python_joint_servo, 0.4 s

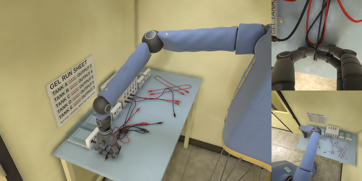R joints 84 -4 -121 76 -59 1 -27, 724 193 4, 0 0 -100, -95 -32 0, 7, tips 0 -16 159, 15 14 161, -15 13 160. Torso joints 904. Base. Camera 136 843 1016, 43 -71 -55, -86 -51 -2
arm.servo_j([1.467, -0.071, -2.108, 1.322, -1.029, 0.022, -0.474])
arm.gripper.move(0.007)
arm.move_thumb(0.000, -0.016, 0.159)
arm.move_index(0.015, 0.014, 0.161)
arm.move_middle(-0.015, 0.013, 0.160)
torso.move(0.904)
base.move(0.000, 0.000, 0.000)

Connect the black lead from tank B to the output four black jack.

arm.servo_j([1.495, -0.058, -2.089, 1.357, -1.050, 0.028, -0.458])
arm.gripper.move(0.000)
arm.move_thumb(0.000, -0.011, 0.157)
arm.move_index(0.015, 0.008, 0.159)
arm.move_middle(-0.015, 0.009, 0.159)
